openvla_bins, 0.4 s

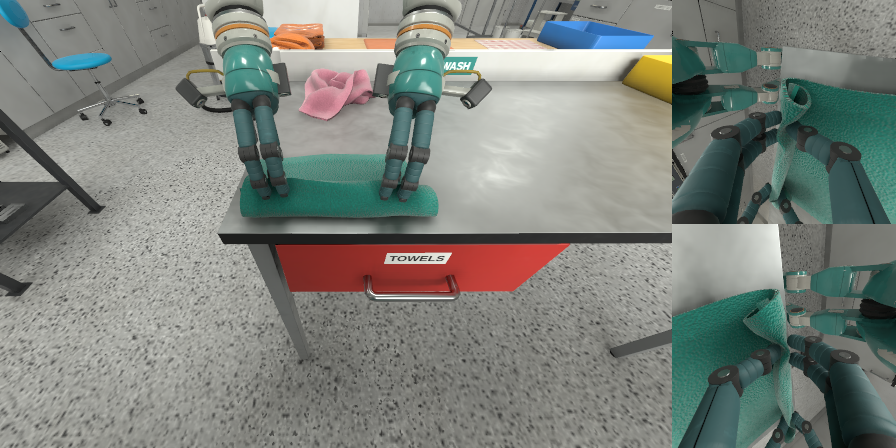R 74 -49 300, -14 96 24, -5 24 -97, 6, tips 0 -11 146, 12 12 147, -12 12 148. L -80 -51 303, 15 96 24, -5 -24 97, 3, tips 0 11 145, 12 -9 146, -12 -9 147. Base. Head 0 48. Camera 1037, 0 -67 -74

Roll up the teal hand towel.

129 125 136 102 129 133 0 128 128 128 128 128 128 128 128 128 127 125 136 102 127 123 0 128 128 128 128 128 128 128 128 128 128 128 128 128 128
